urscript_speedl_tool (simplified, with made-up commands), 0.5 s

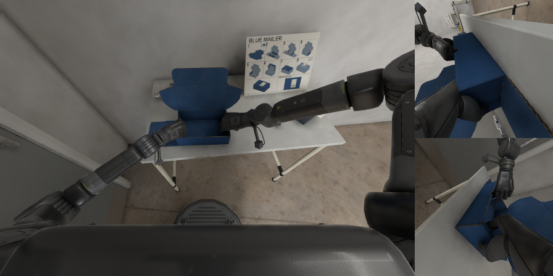R 98 544 405, -2 88 47, -100 -2 -1, 3, tips 16 40 122, 23 57 124, 10 58 124, -10 41 59, -21 40 53. L -140 541 427, -12 43 89, -99 -2 -13, 0, tips 14 -40 124, 17 -52 125, 7 -45 62, -10 -43 56, -22 -41 51. Base. Head 0 55. Camera 588, 0 84 54, 100 0 0

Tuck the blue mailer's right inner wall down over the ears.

right: speedl(in_tool([0.000, -0.005, -0.001, -0.39, 0.00, 0.00]), a=5)
right: rq_move(254)
right: set_thumb([0.000, 0.000, 0.000])
right: set_index([0.000, 0.000, 0.000])
right: set_middle([0.000, 0.000, 0.000])
right: set_ring([-0.002, 0.002, -0.003])
right: set_little([-0.001, 0.002, -0.003])
left: speedl(in_tool([0.000, -0.001, 0.000, 0.00, 0.00, 0.00]), a=5)
left: rq_move(254)
left: set_thumb([0.000, 0.000, 0.000])
left: set_index([0.000, 0.000, 0.000])
left: set_middle([0.000, 0.000, 0.000])
left: set_ring([0.000, 0.000, 0.000])
left: set_little([0.000, 0.000, 0.000])
set_base([0.000, 0.000, 0.000])
set_head([0.00, 0.00])
